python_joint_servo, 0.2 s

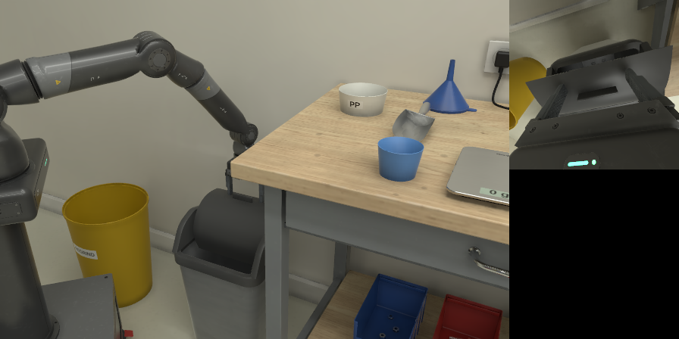R joints -14 78 6 64 -9 39 -24, 717 206 536, 0 0 -100, 72 -69 0, 109. Camera 377 -1177 1325, 23 87 -44, 96 -27 -2
arm.servo_j([-0.246, 1.365, 0.100, 1.110, -0.162, 0.676, -0.417])
arm.gripper.move(0.109)

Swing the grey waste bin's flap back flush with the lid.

arm.servo_j([-0.248, 1.425, 0.098, 1.063, -0.164, 0.659, -0.418])
